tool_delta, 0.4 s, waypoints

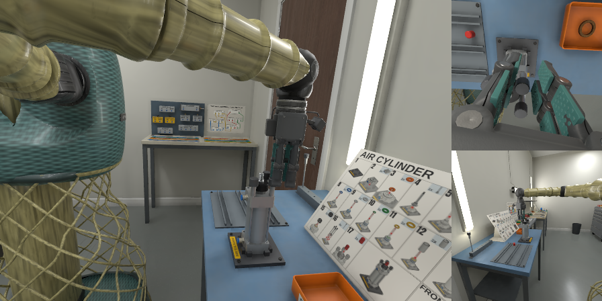R 141 158 455, 0 100 0, -10 0 -100, 26. Base. Camera 376, 1 22 97, 100 -6 0

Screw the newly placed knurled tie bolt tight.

R490492500500500404500 B500500500
